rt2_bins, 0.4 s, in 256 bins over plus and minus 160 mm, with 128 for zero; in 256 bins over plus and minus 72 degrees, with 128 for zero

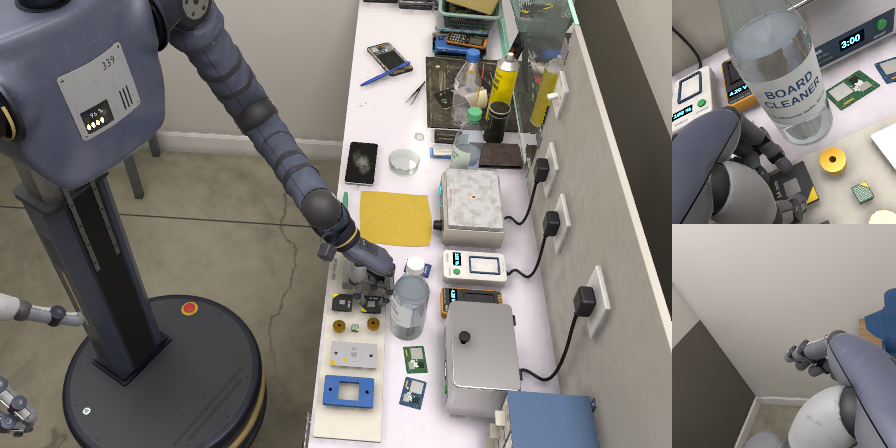R 460 -372 500, 76 36 -54, 45 -89 3, 96, tips 15 -12 123, 21 106 124, 4 106 125, -13 107 122, -28 104 102. L 525 184 29, 13 -22 -97, -87 -50 0, 12, tips 15 -28 124, 16 -66 125, 6 -44 72, -10 -40 64, -21 -39 58. Base. Camera 896 -499 1097, -38 56 -74, 83 56 1

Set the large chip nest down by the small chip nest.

0 128 128 128 128 128 128 0 128 128 128 128 128 128 128 128 128 128 128 128 128 128 128 128 128 130 128 128 128 255 128 128 128 128 128 128 128 128 126 128 128 126 128 128 127 128 128 128
